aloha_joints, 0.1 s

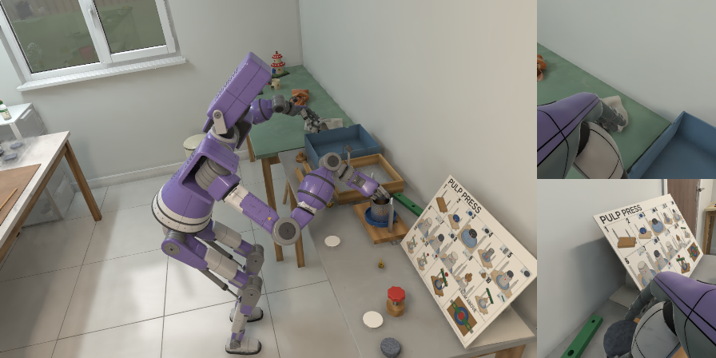R joints 79 24 -39 105 4 -94 108, 658 -132 144, 58 36 -73, 53 -85 0, 31, tips 15 15 124, 15 77 125, 6 45 63, -10 42 56. L joints -5 60 49 120 43 -66 92, 455 519 142, 60 -22 -77, -34 -94 0, 96, tips 15 12 123, 21 -106 124, 4 -106 125, -13 -107 122. Torso joints 353. Base. Camera 396 -1320 998, -10 84 -54, 99 4 -12
[-0.086, 1.055, 0.862, 2.100, 0.744, -1.153, 1.612, 1.00, 0.015, 0.012, 0.123, 0.021, -0.106, 0.124, 0.004, -0.106, 0.125, -0.013, -0.107, 0.122, 1.373, 0.416, -0.677, 1.841, 0.077, -1.641, 1.887, 0.33, 0.015, 0.015, 0.124, 0.015, 0.077, 0.125, 0.006, 0.045, 0.063, -0.010, 0.042, 0.056, 0.353, 0.000, 0.000, 0.000]

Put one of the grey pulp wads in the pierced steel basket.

[-0.086, 1.055, 0.862, 2.100, 0.743, -1.153, 1.612, 1.00, 0.015, 0.012, 0.123, 0.021, -0.106, 0.124, 0.004, -0.106, 0.125, -0.013, -0.107, 0.122, 1.351, 0.417, -0.682, 1.830, 0.063, -1.614, 1.896, 0.17, 0.015, 0.027, 0.122, 0.016, 0.066, 0.123, 0.006, 0.045, 0.063, -0.010, 0.042, 0.056, 0.353, 0.000, 0.000, 0.000]
